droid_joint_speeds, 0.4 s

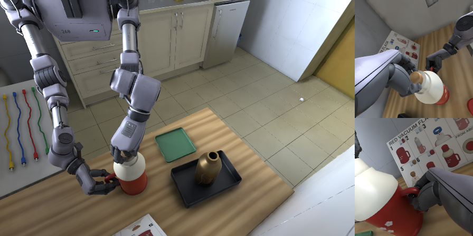R joints 49 -18 34 51 -36 4, 714 116 88, 3 91 -42, 100 -3 0, 0, tips 15 39 121, 20 48 124, 5 46 123, -12 42 58, -28 39 53. L joints 55 -3 73 22 -97 -29, 685 175 241, -1 -2 -100, -76 65 0, 30, tips 15 -24 124, 22 -68 125, 5 -69 124, -12 -43 56, -28 -40 51. Torso joints 381. Base. Camera 1031 241 776, -65 18 -74, 19 98 7

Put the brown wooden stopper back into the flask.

[0.03, 0.00, -0.04, 0.03, 0.01, -0.02, 1.00, -0.005, -0.038, 0.015, 0.002, 0.020, 0.012, 0.000, 0.020, 0.011, 0.000, 0.006, -0.007, 0.000, 0.004, -0.009, 0.06, 0.00, 0.01, 0.00, -0.06, 0.03, 0.84, 0.000, 0.000, 0.000, 0.000, 0.000, 0.000, 0.000, 0.000, 0.000, 0.000, 0.000, 0.000, 0.000, 0.000, 0.000, 0.000, 0.000, 0.000, 0.000]
